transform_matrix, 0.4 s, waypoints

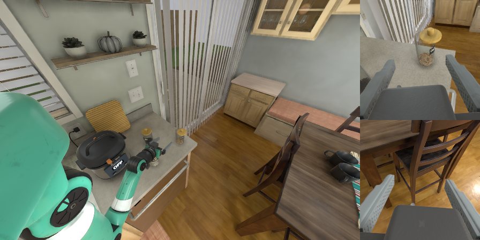R 535 -200 197, 84 0 -54, 0 -100 0, 80. L 220 545 223, 54 73 -41, 81 -59 0, 80. Base. Head 78 42. Camera 217 82 805, 16 73 -67, 98 -21 0
right matrix: 0.538 0.001 0.843 0.535 0.000 -1.000 0.001 -0.200 0.843 -0.001 -0.538 0.197; gripper: 0.080
left matrix: 0.243 0.807 0.538 0.220 0.336 -0.590 0.734 0.545 0.910 0.002 -0.415 0.223; gripper: 0.080
base: 0.000 0.000 0.000
head: 1.360 0.733

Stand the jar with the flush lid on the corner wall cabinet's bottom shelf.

right matrix: 0.538 0.000 0.843 0.535 0.000 -1.000 0.000 -0.200 0.843 0.000 -0.538 0.197
left matrix: 0.137 0.963 0.234 0.096 0.488 -0.271 0.830 0.638 0.862 0.000 -0.507 0.183
